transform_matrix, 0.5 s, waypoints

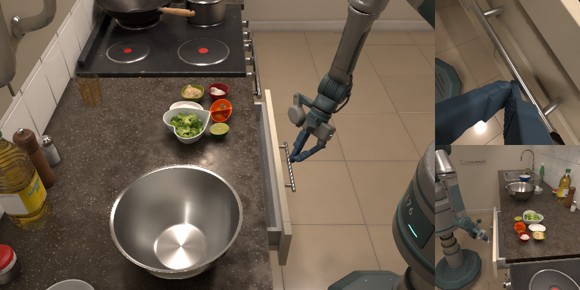R 407 -270 25, 41 33 -85, 70 -72 5, 0. Camera 633 585 892, 1 -73 -69, -100 -1 -1
matrix: 0.593 0.695 0.406 0.407 0.613 -0.717 0.332 -0.270 0.522 0.052 -0.851 0.025; gripper: 0.000

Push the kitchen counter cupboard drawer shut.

matrix: 0.563 0.682 0.467 0.475 0.608 -0.724 0.324 -0.270 0.560 0.102 -0.822 0.023
